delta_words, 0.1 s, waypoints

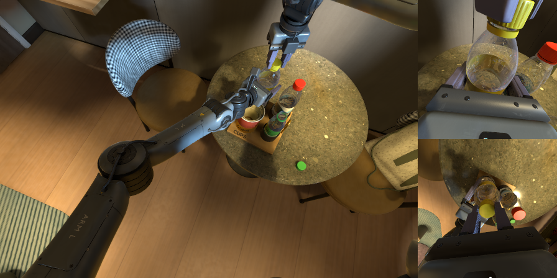R 215 475 448, 1 100 0, 100 -1 6, 33. L 222 585 458, 67 31 67, 71 0 -71, 76. Base. Camera 1542, 0 93 36, 100 0 0

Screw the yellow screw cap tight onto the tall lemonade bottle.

R right 1 down 7 tipaway 1 cw 39 close 33 L right 0 ccw 1 close 1 B500500500
